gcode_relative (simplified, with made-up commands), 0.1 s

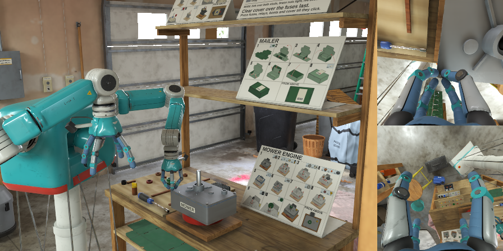R 388 -326 444, 0 1 -100, 0 100 1, 126, tips 0 -73 123, 72 0 123, 0 72 123, -72 0 123. L 346 245 158, 0 0 -100, 93 36 0, 12, tips 0 12 123, 13 0 123, 0 -14 123, -13 0 124. Base. Camera 906 -1187 751, -31 93 -21, 95 32 -2

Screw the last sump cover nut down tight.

T2 G91 G1 X0.0 Y0.0 Z0.0 A0.0 B0.0 C0.0 S3.8
T2 M100 (thumb) 0.0 -1.3 -0.1
T2 M100 (index) -1.3 0.0 -0.1
T2 M100 (middle) 0.0 1.2 0.0
T2 M100 (ring) 1.5 0.0 0.0
